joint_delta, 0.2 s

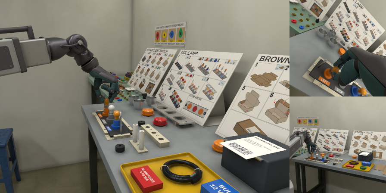R joints -37 99 55 -13 -64 23, 572 371 75, 1 1 -100, 96 29 1, 15, tips 15 31 122, 24 60 122, 7 61 122, -8 28 64, -17 31 56. Torso joints 510. Base. Camera 638 -459 282, 10 97 -23, 100 -9 3

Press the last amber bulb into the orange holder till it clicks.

R500499500500501500485t501512496i499495499m500494497r500500499l501500501 B500500500
